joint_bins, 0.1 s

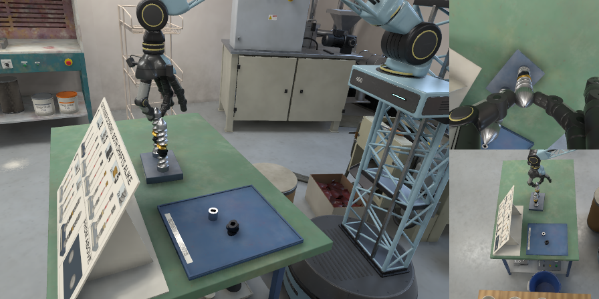R joints 2 56 3 65 -2 60 137, 911 1 182, -1 1 -100, -72 -70 0, 23, tips 0 -25 175, 30 102 174, 0 22 177, -30 94 177. Torso joints 631. Camera 949 927 532, -24 -86 -46, -97 24 6

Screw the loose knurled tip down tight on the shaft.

129 128 129 128 128 128 136 16 128 122 130 128 126 129 128 136 131 128 128 128 128
